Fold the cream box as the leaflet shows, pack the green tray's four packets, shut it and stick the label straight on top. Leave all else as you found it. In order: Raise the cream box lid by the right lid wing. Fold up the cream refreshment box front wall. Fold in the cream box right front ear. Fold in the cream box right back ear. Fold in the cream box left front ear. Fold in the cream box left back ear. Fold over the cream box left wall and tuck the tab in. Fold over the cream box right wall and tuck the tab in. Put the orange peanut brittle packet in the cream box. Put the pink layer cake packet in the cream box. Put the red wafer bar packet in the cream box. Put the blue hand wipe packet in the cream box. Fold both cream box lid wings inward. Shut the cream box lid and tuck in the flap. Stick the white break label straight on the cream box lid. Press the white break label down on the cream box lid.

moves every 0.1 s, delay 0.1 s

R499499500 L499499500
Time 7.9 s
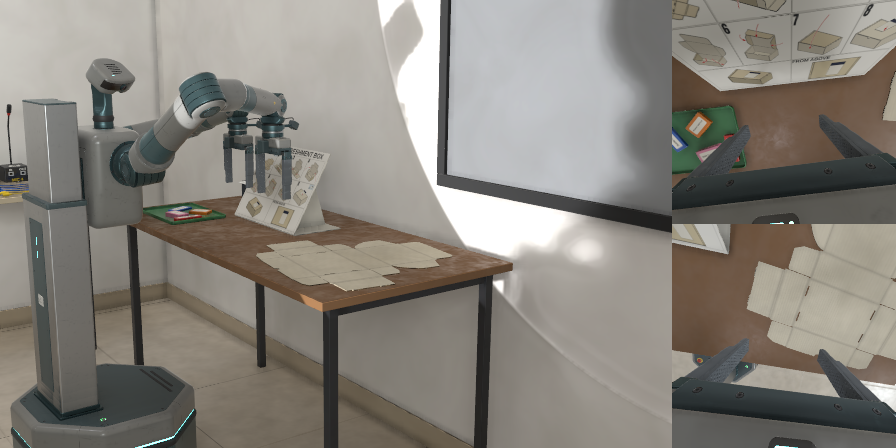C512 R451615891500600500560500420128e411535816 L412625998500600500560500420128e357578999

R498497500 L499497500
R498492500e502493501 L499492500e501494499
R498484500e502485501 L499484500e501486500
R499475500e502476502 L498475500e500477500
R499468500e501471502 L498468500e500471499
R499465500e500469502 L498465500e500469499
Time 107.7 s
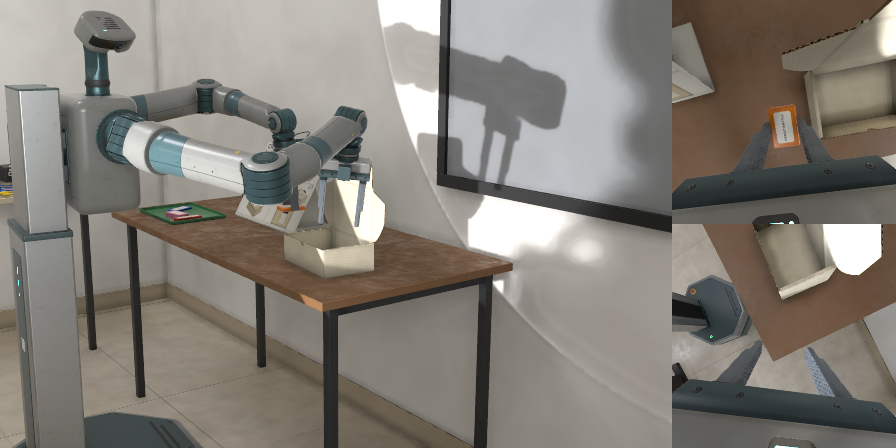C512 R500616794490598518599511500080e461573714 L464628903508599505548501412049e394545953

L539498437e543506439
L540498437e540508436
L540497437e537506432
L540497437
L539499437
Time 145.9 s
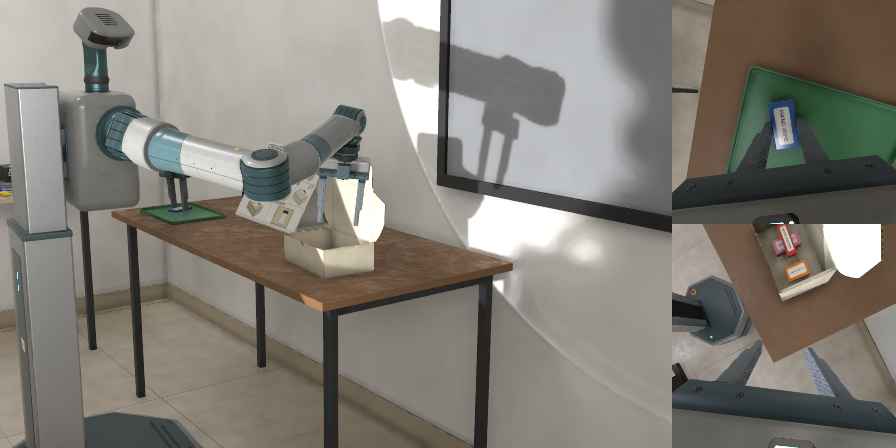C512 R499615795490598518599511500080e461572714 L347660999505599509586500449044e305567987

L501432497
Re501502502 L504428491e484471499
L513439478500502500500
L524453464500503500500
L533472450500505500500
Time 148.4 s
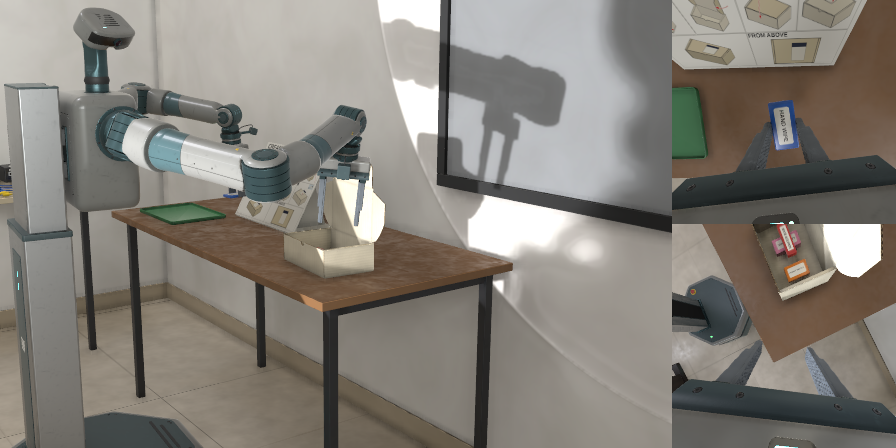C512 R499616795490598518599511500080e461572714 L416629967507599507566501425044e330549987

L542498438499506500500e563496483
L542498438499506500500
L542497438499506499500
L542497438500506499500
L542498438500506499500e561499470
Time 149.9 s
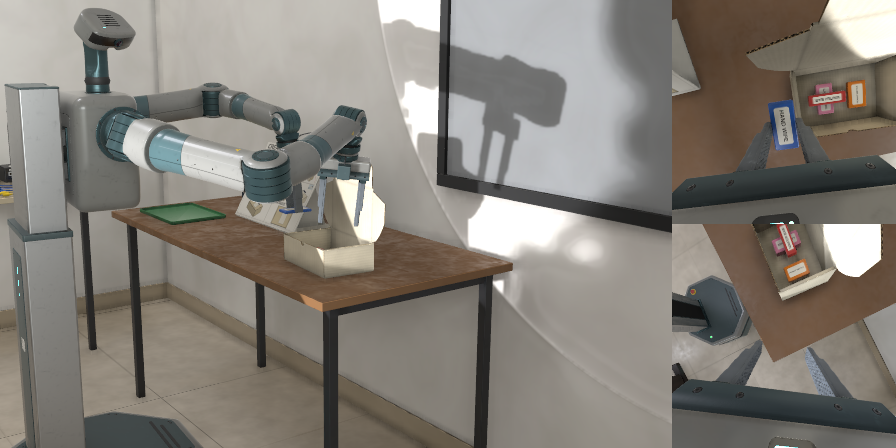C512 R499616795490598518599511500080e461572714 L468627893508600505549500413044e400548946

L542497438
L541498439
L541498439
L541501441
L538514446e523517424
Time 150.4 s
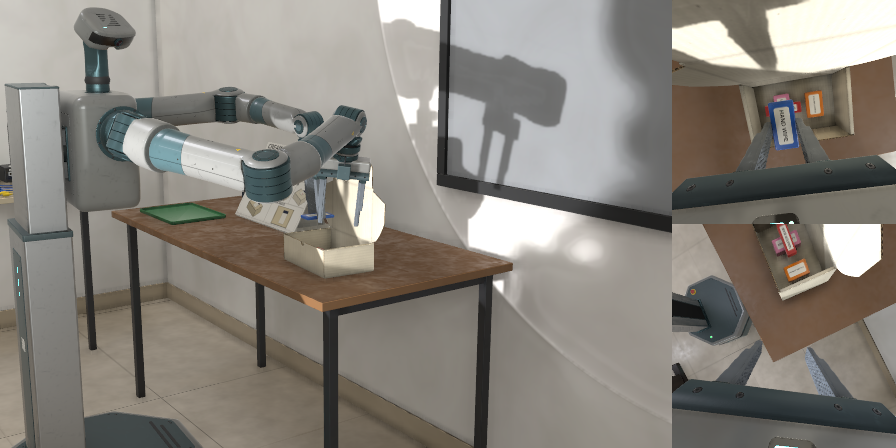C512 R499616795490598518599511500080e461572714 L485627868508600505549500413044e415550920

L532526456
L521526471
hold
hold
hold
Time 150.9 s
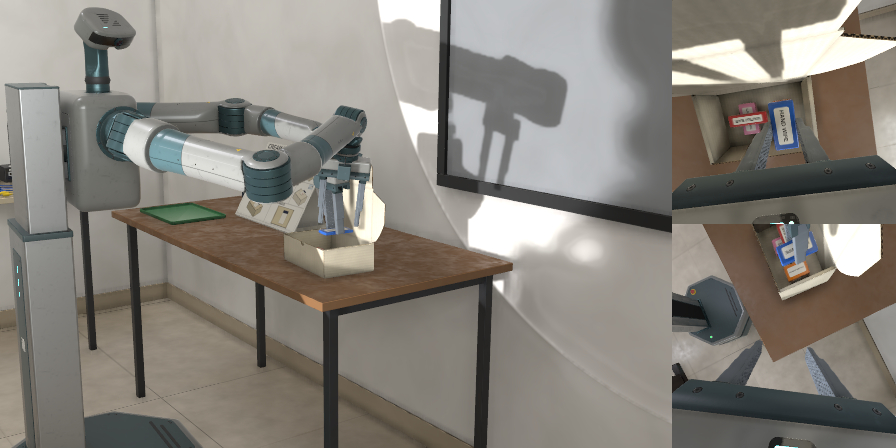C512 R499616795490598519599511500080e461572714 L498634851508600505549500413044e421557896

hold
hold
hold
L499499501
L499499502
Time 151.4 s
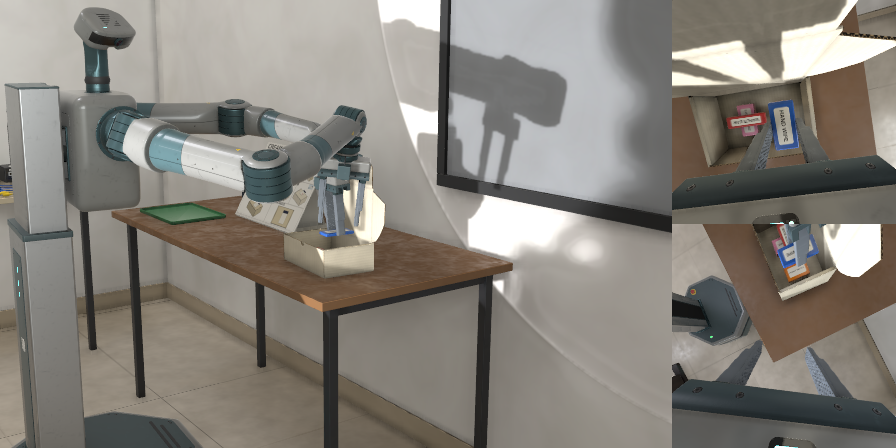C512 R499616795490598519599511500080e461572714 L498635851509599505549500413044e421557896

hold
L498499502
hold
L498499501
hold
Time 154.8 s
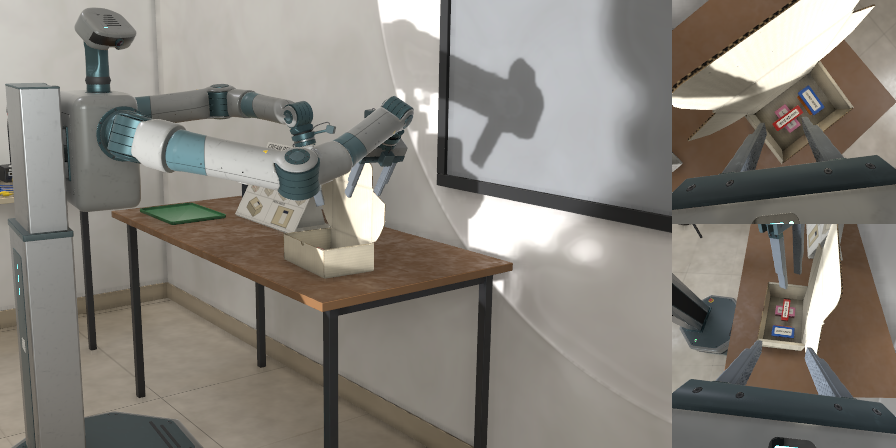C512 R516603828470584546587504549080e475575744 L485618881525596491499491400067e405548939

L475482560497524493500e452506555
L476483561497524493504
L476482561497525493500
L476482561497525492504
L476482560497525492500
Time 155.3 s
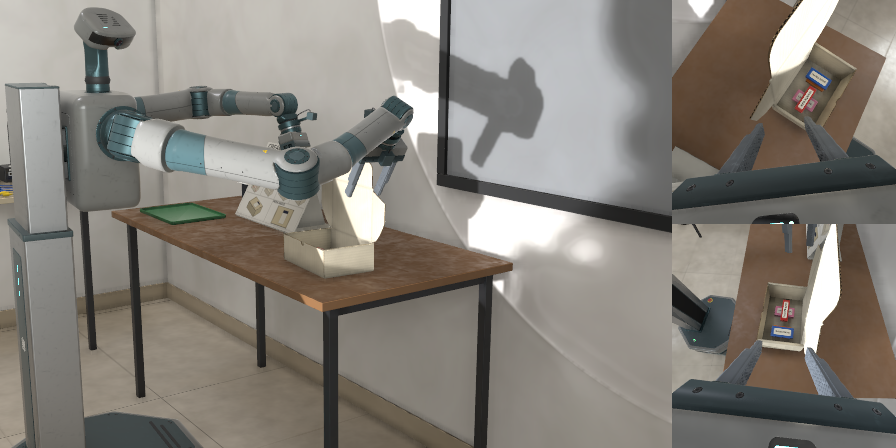C512 R516603828470584546587504549080e475575744 L476612905529593477464488407079e385550962

L478483561497525492500e458510529
L485484562497525492500
L494486563497524492500
L507491561498524492500
L519494558498524492500
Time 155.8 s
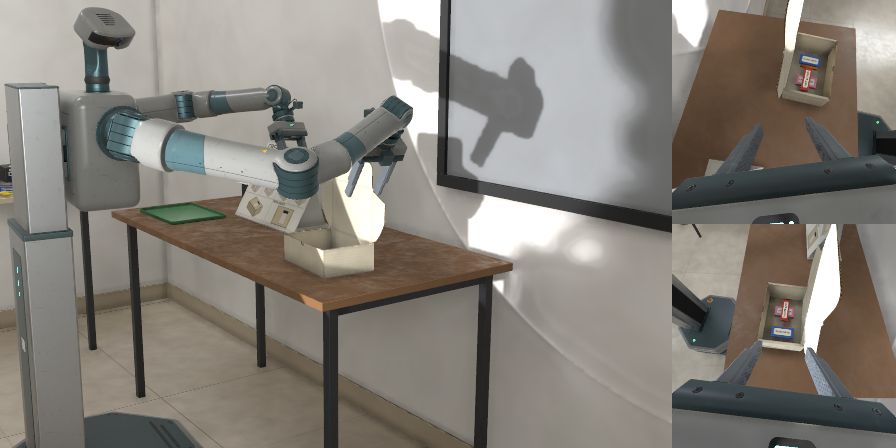C512 R516602828470584546587504549080e475575744 L470605930529588463434490426079e368555974

L526497551498523492500
L528498545498521493500
L525499536499517494500
L516500523500511496500
hold
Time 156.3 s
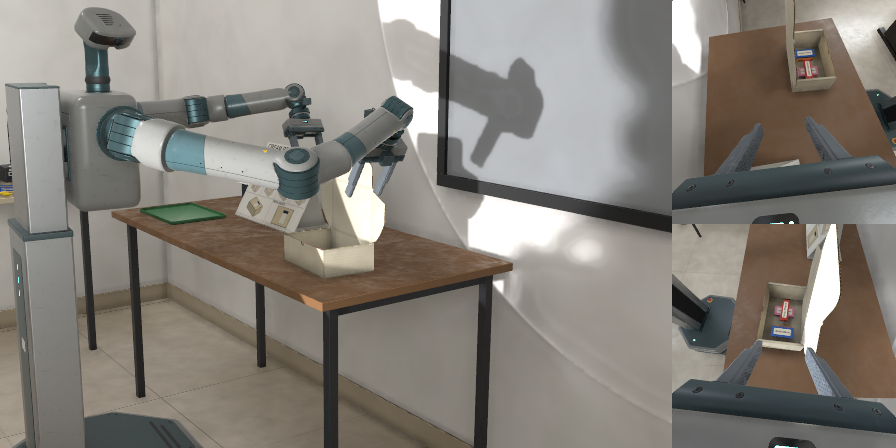C512 R516603828470584546587504549080e475575744 L480604949524584452414495448079e378558968

hold
hold
hold
L499499500
B498495500
B492483500
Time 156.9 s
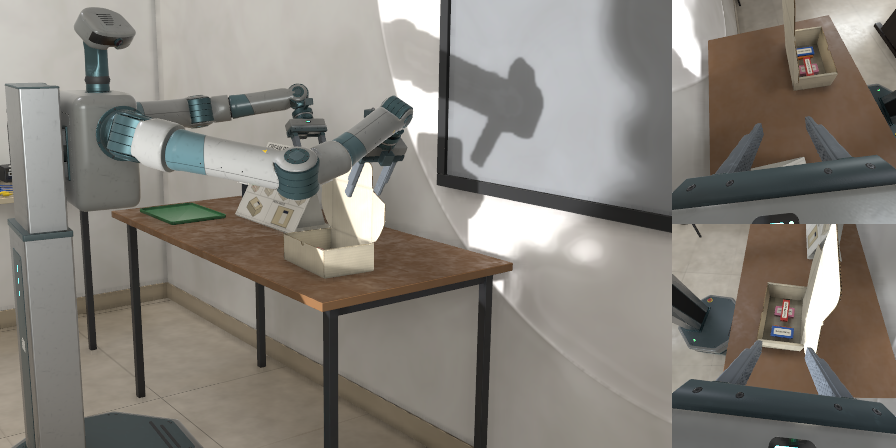C512 R516603828470584546587504549080e475575744 L481605951524584451413497451079e382558965

B486468501
B481457500
L500496493 B479452500
L500499497500500500500 B480454500
B484462500
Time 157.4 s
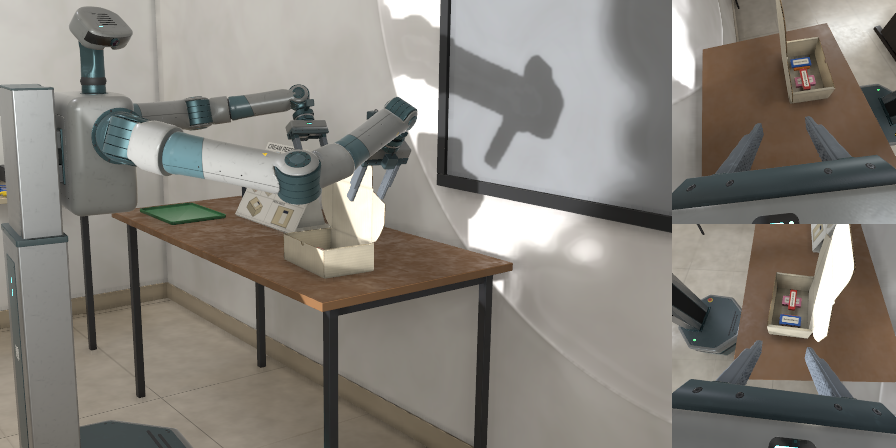C512 R517602809471584546587504549080e477575725 L483604932524584452413497451079e384558946

B490476500
hold
hold
hold
hold
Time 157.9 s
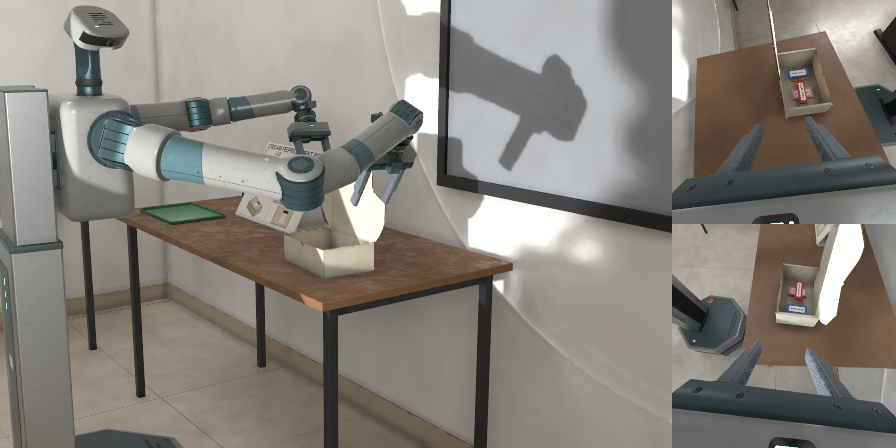C512 R519603798470584546587504549080e479575714 L485605921524584451413496451079e385558934

hold
hold
hold
hold
R509500523
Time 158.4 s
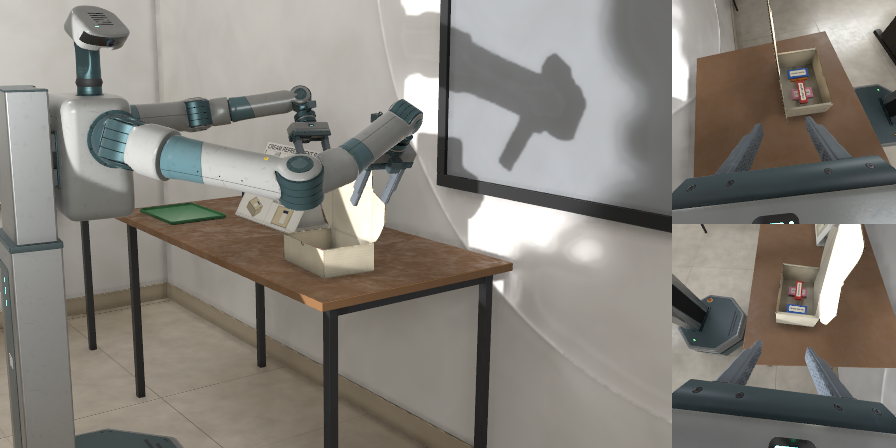C512 R519603798470584546587504549080e478575714 L485604920524584451413497451079e385558934

R519501543
R527502561
R530503568
R530503569
R529503565
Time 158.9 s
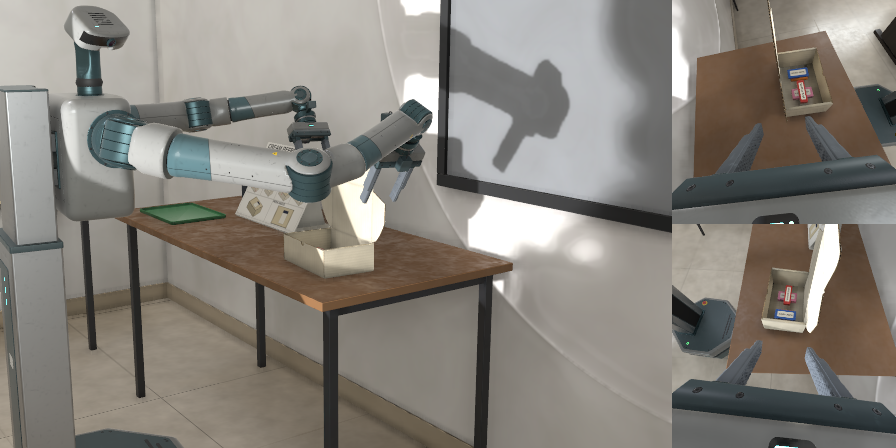C512 R527604814469583546587504550080e483573732 L485605921524584451413496451079e385558934

R521501548
hold
hold
hold
hold
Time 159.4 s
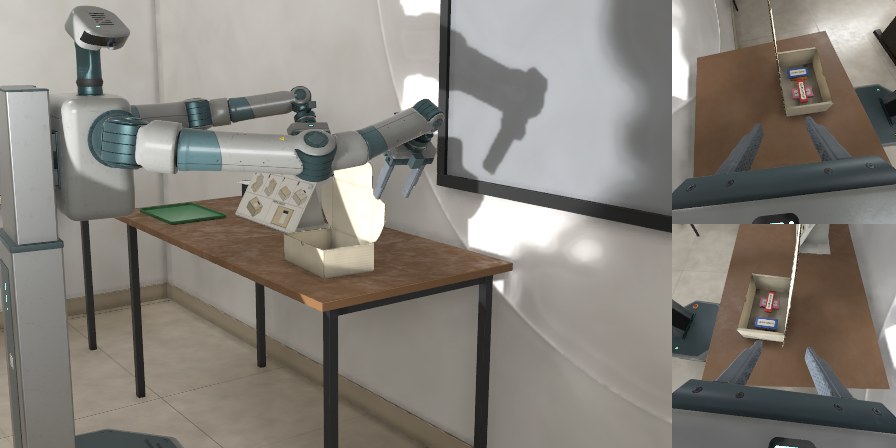C512 R535605831470584546587505549080e484566756 L485605921524584451413496451079e385558935

R499499500
hold
hold
R493515510500499499500 L502516489500499500500
R488531519500499499480 L506532479500499500481
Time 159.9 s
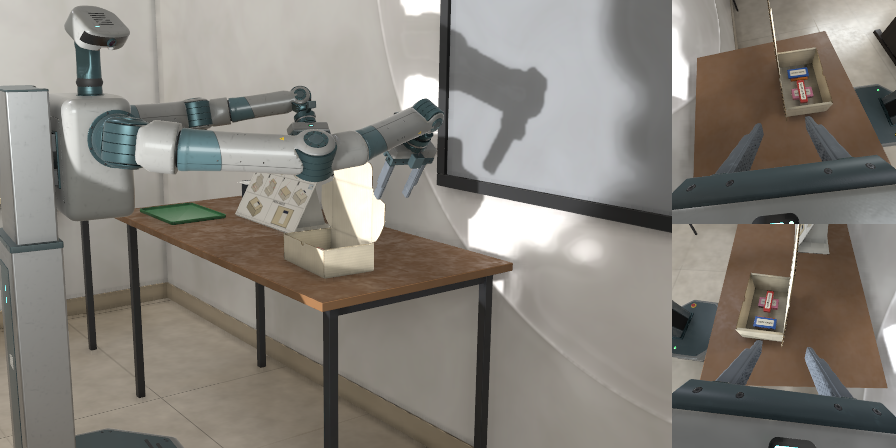C512 R535605832470584546587504549080e484566756 L485605921524584451413496451079e385558934

R484544525 L509545472
R485544525500499500500e495523513 L510544473
R488531517 L507531481
hold
L500504495500499499500
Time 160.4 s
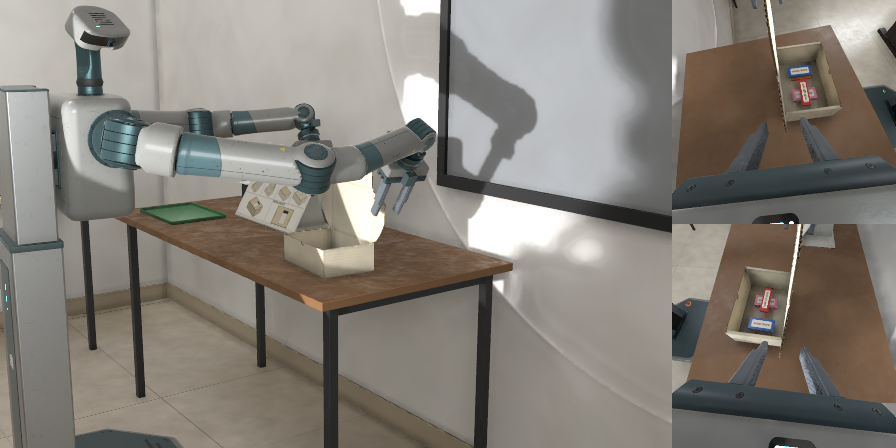C512 R531619840470584545586504550060e483574758 L488619912524584451413496450060e387567933

R497500500500500500466 L498500498500499499466
hold
L499499500500500500500
hold
hold
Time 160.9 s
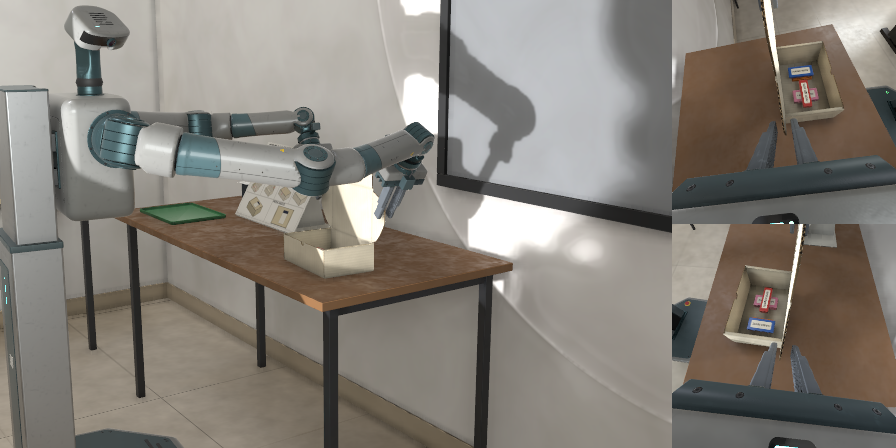C512 R530620841470584545586504551026e483575758 L488621911525584451414497449026e386568933

R498498499
R498498499500500500474 L498499500500500500474
hold
hold
hold
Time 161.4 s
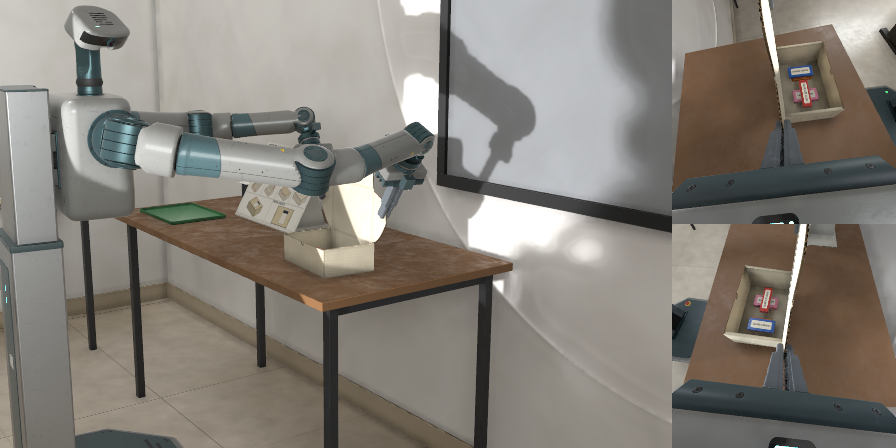C512 R530620841470584545586504551002e483575758 L489620911525584451414496450002e387568933

hold
hold
hold
L499499499
R498499498 L499500498
R498499497
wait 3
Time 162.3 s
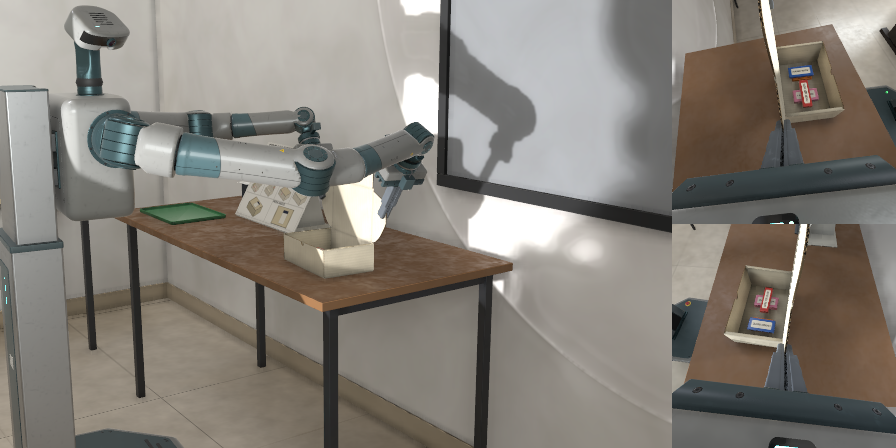C512 R530620840470584545586504551002e483575758 L489620911525584451414497450002e387568933

hold
R496499498500508500500 L495500497500492500500
R493499496500516499500 L493500496501485500500e477499517
R489499495500522499500 L490499493501478500500e469498523
R488499495500524499500 L489499492501476500500
R487499495500525499500 L489500491501475500500
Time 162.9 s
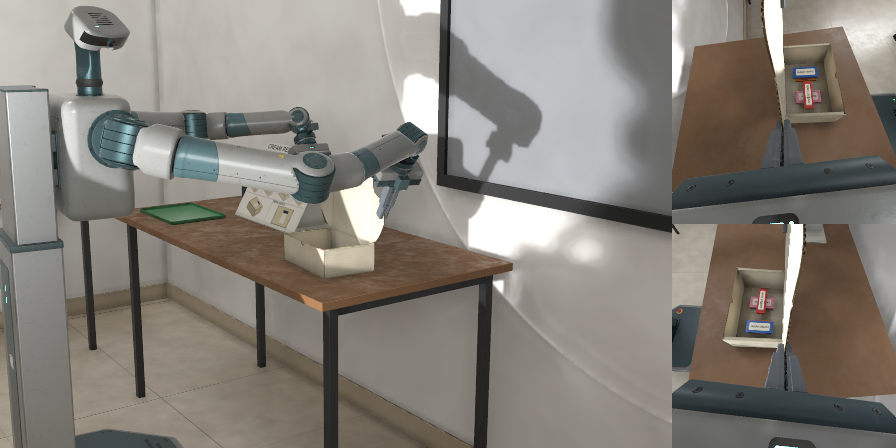C512 R528620839477584548592503539002e483579749 L487620910531584456421497439002e381567937

R487499496500525499500 L490500491501475500500
R486499497500525499500 L490500490501475499500
R486499498501525499500 L491500489501475499500
R486499498501524499500 L491500489500475499500
R485499499501524499500 L492500489500475499500
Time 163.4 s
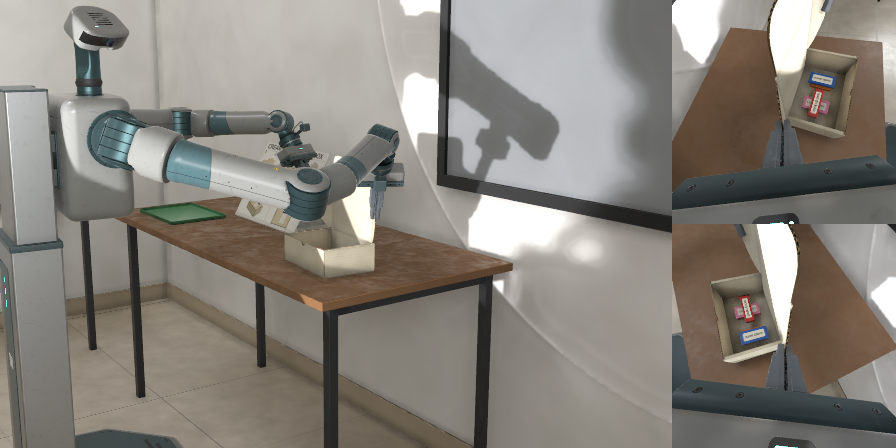C512 R524620838497584554600501505002e480586733 L484620906546584471447500415002e369565945

R485500500501524498500 L492500488500476498500
R485500501502525498500 L493500488501476498500
R485500501502525498500 L493501487501476498500
R486501502502524498500 L494501487500475497500e510497495
R486501503503524498500e498507502 L495501487500475497500e514501493
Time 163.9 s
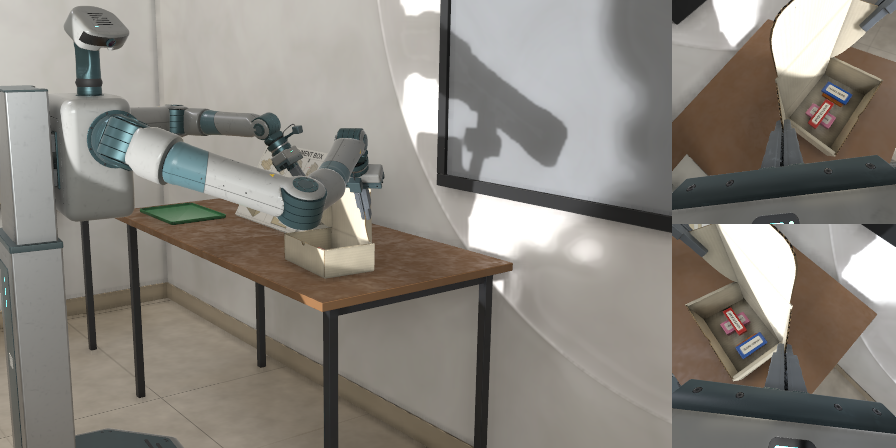C512 R518621838519583553595498470002e478589726 L481621902556582490478502402002e367564946

R486501503503524498500 L496502487500475496500e516504491
R486501504504524498500 L497502487500475496500
R487502505504524497500 L497502487500476495500
R487502505505524497500 L498503487500476495500
R487502506505524497500 L498503487500476495500
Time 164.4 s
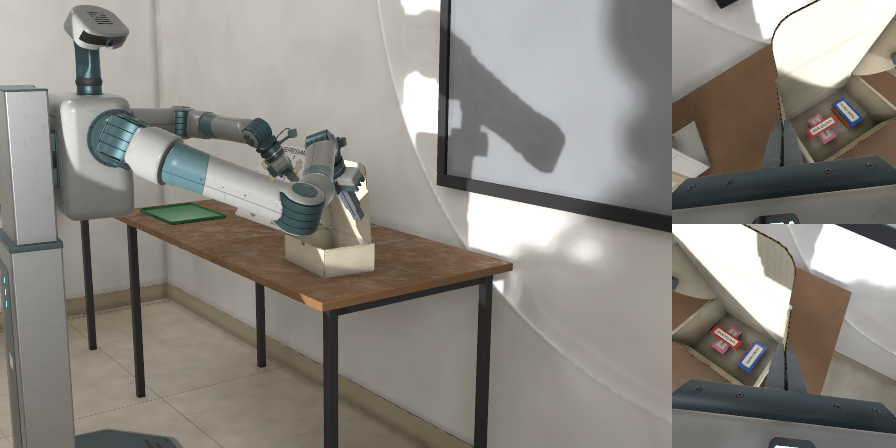C512 R513621839539579547580497439002e477593727 L480622897561579511514504401002e373565943

R488503506506525497500 L499503487500475494500
R488503507506524497500 L499503487499475494500
R489503507507524497500 L500503487499476493500
R489504506507523496500 L499504488500477492500e528516475
R488508503510517491500 L496508489503484488500e519518481
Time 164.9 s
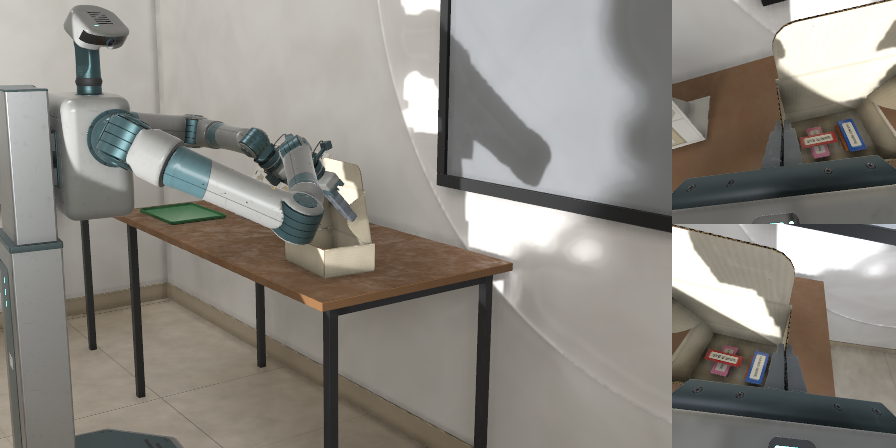C512 R509623842557573536554499416002e476600738 L480623892560573533547501412002e384571934

R487512498511509486500 L492512491507491483500
R486515494512503481500 L488515492510497480500
R487517493512500480500 L487517492511499479500
R488518493513500479500e477532473 L488518493512499479500e498535491
R489519494513500479500 L489519494512499479500e499535488
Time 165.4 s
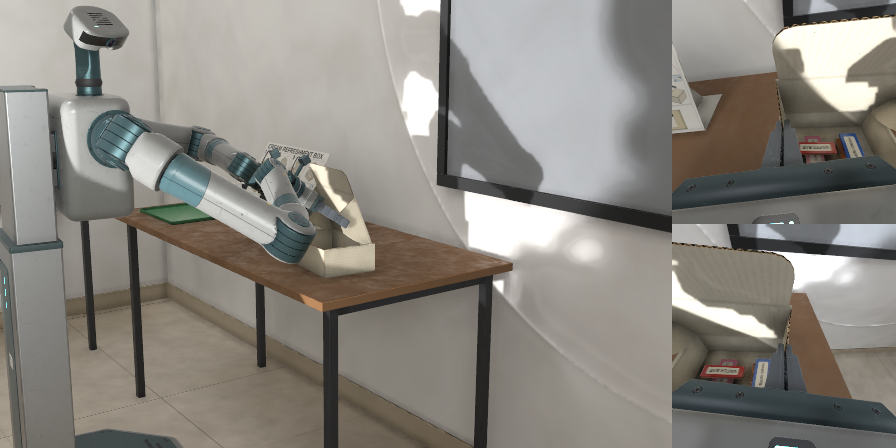C512 R504627842575555537542504409002e470612737 L478628888570554547558496419002e388581929

R490520495513500479500 L490520494512500479500e499535486
R491520496512500480500 L491519495512500480500e498535486
R493515497508500485500 L493514496508500485500e499525489
L496508498e499515493
L498503499501500497500
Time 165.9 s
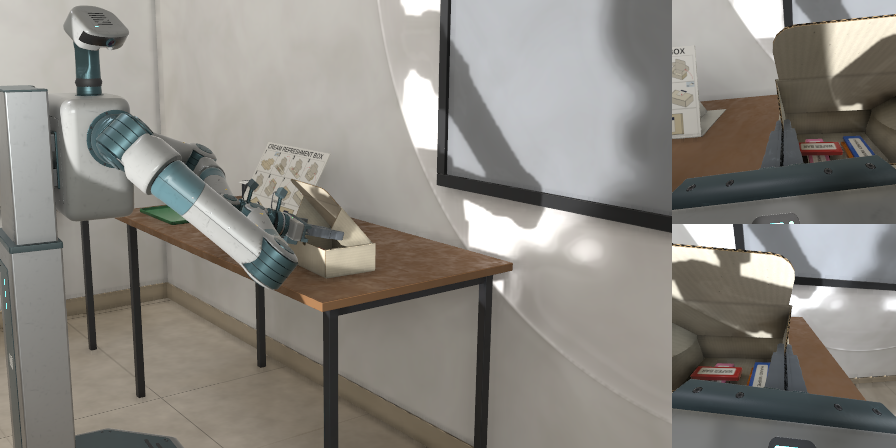C512 R501635840587524544543507410002e460624728 L474635886581523554557493418002e387595924

hold
R498500500500500500500
hold
hold
R499500500
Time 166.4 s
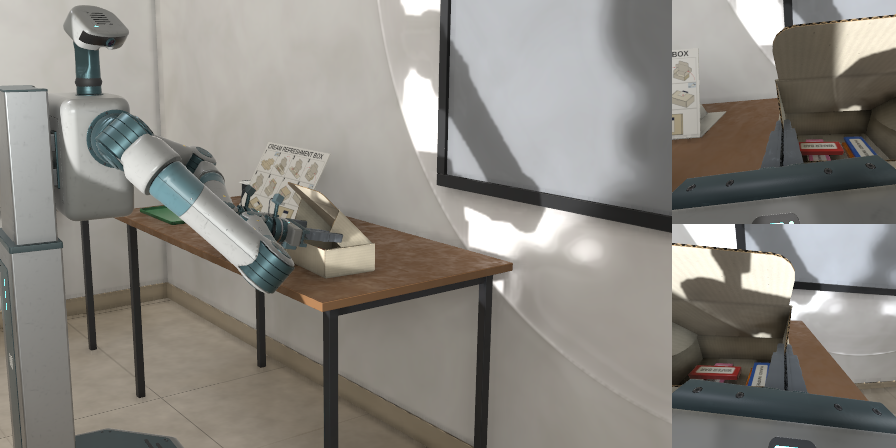C512 R501636840587521544543507410002e458626727 L474636886582520554556493418002e387596923

L499499500500500500516
hold
hold
hold
L490497495499500501500
L475493486499501502500e498501502
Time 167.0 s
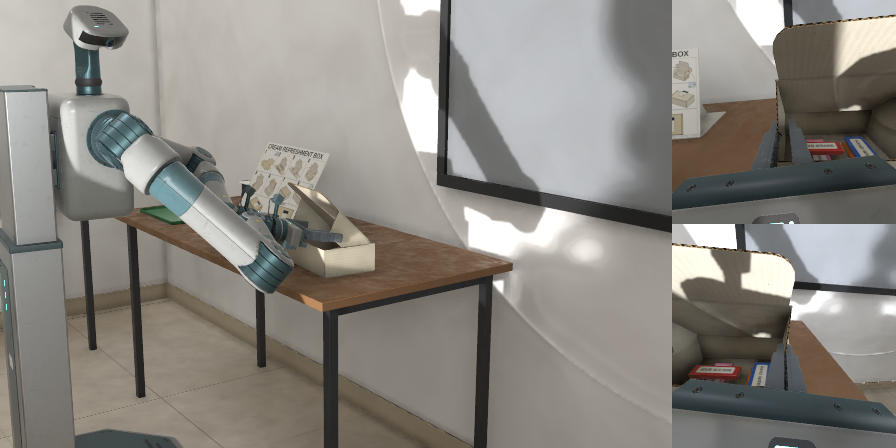C512 R501636840587521544544507410002e458626727 L474636886582520554556493418018e387596923

L461488482499505505500e493495509
L452481484498509510500e485484521
L453474497497512514500e474467536
L459467512497514516500e461450550
L470460522497516517494e453435552
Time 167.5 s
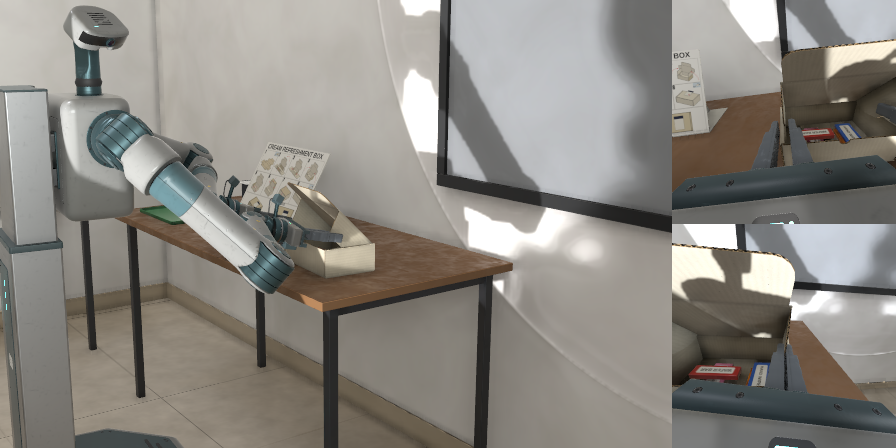C512 R501636840587521544544507410002e459626727 L461631881583529547550496414018e383592929

L481453523497516518500e450426550
L492447518496516518496e454418540
L501443511496516518500
L509442504496516518495
L515443498496516518500
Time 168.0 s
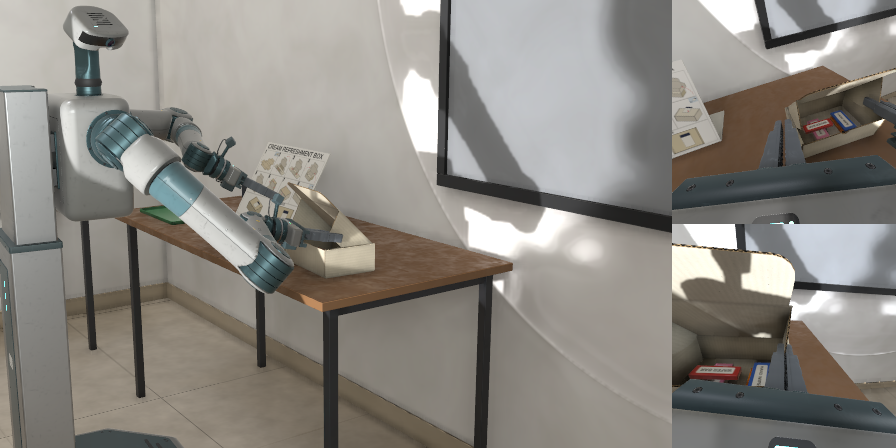C512 R501636840587521544544507410002e458626727 L454613889582551527531502405005e366564947

L521452487496516518500e493437499
L527468473495516517500e513450488
L531484461496515516500e531465480
L534496454496513513500e543476472
L535502452498509509500
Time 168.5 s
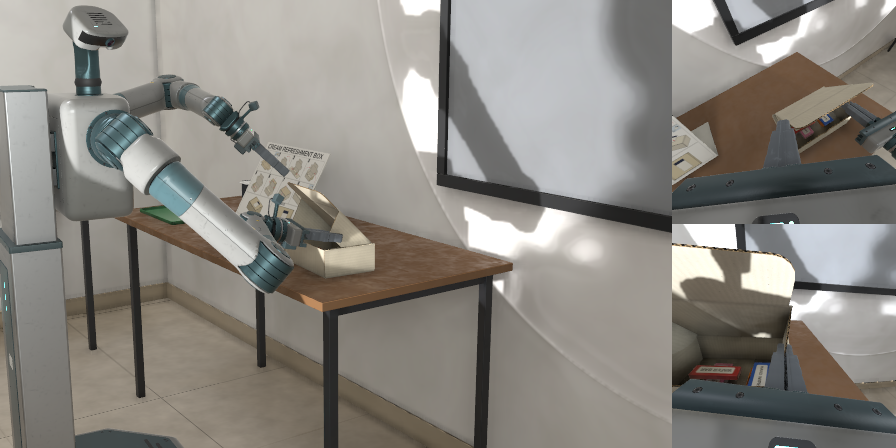C512 R501636840587521544544507410002e458626727 L463597883570571507509502400000e365540945

L534507452498505505500
L534510453
L533514453
L523517459500500497500e539513471
L504521468501500491500
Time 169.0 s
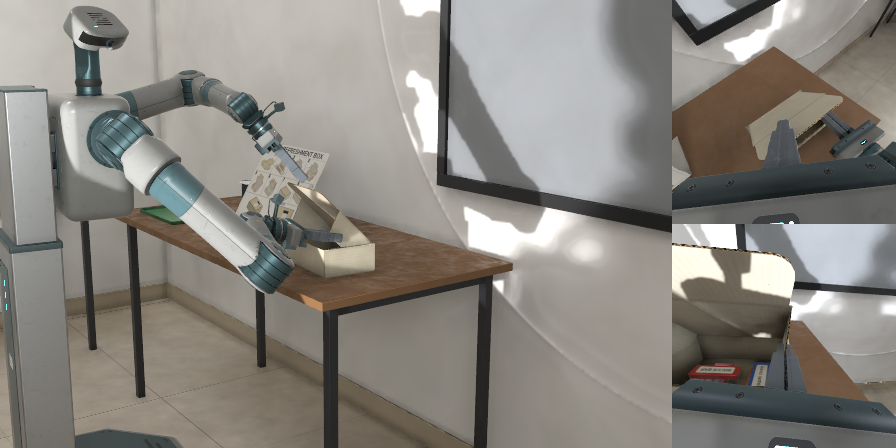C512 R501636840587521544544507410002e459626727 L477600864564577500501500400000e385538932

L489526478501500485500
L482531486500500481500
L485534490499501479500
L491538494499501478500
L498538499499501482500e491564506
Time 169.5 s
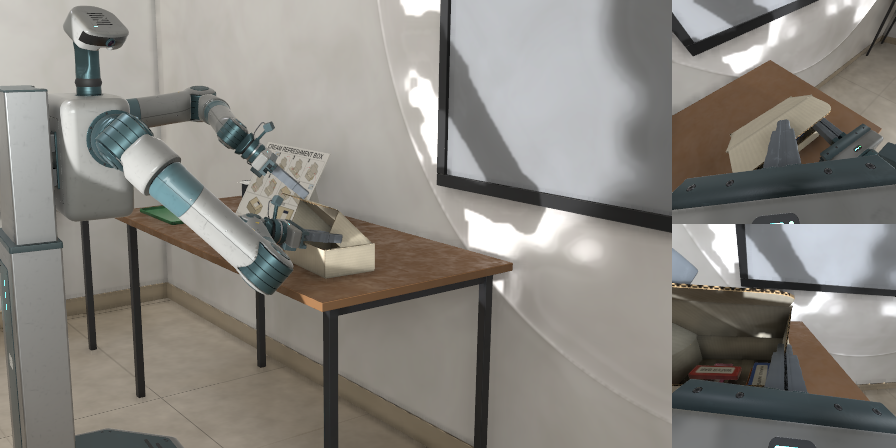C512 R501636839587519544544508410002e458626727 L477610855577563501501501400000e390552930

L506537505e492549503
L511531508500500495500e495530501
L510524508
L506515506
L501508503
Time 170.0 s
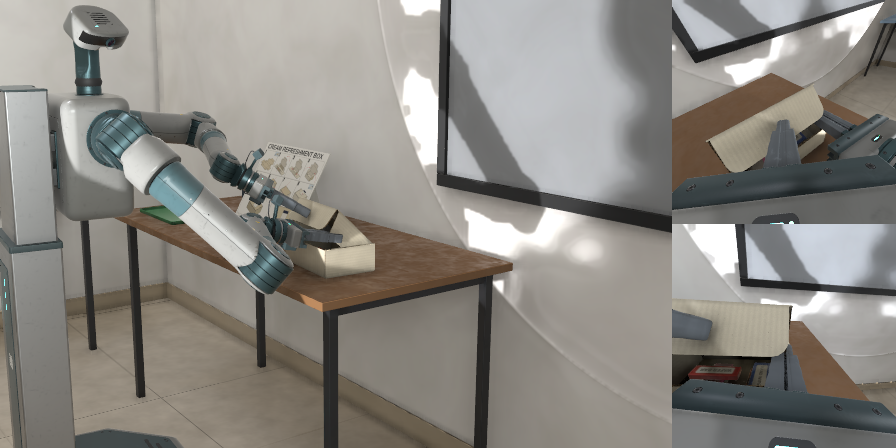C512 R501636840587520544544508410002e458626727 L479622856587549500500500400000e388570931

L495499499
L487487495
L485481493e502485501
L488482495
hold
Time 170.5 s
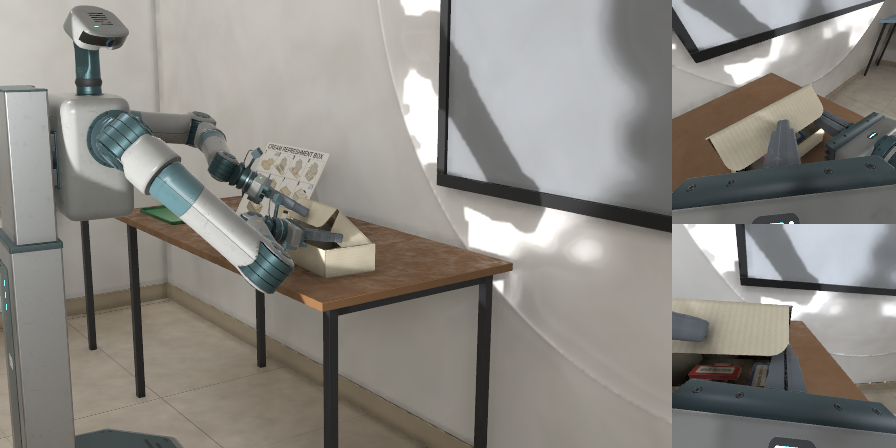C512 R501636840587521544544507410002e459626727 L477620855587550501500500400000e388569931

hold
hold
hold
R499500500500500500516 L499499500
hold
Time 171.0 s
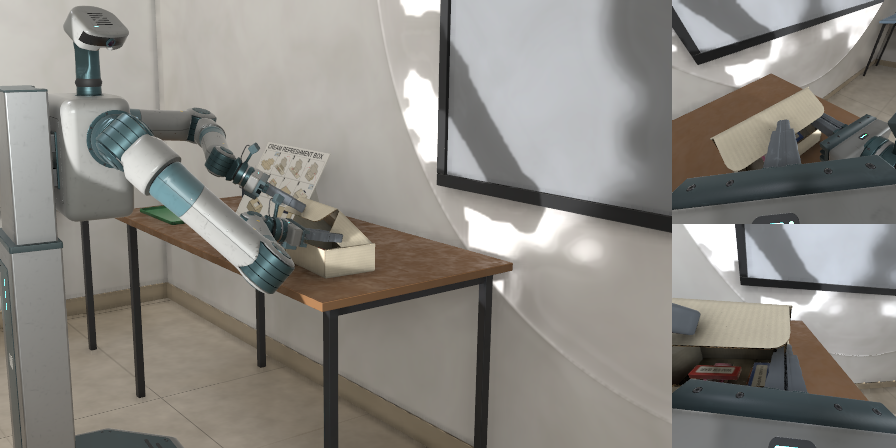C512 R501636840587521544544507410002e459626727 L475618854587550501500500400000e388566931

R499499500
hold
R496498499
R483497490
R469496480
